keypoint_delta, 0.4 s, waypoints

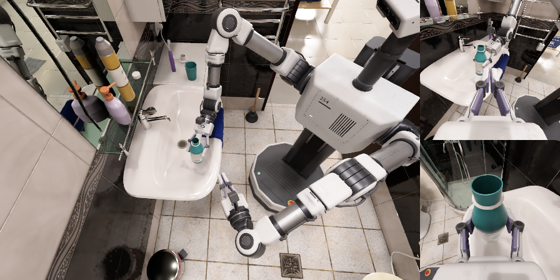R -73 782 408, -32 42 -85, -94 0 35, 56. L 31 669 245, -32 22 92, 94 -5 33, 1. Camera 904, -1 86 51, 100 2 0

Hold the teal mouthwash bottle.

R484476398600500524611498452 L499579486542505524406508452
